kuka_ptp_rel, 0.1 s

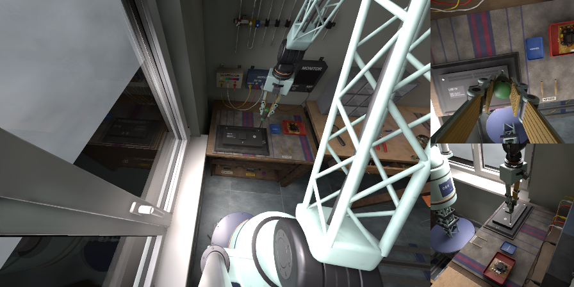R joints 3 37 115 0 28 13, 717 -34 249, 0 0 -100, -28 -96 0, 30. Torso joints 211. Camera 49 217 882, 54 5 -84, 9 -100 0

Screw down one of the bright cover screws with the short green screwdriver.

PTP_REL {A1 0.05, A2 -0.10, A3 0.19, A4 0.20, A5 -0.22, A6 -9.15}
GRIP(0.0)
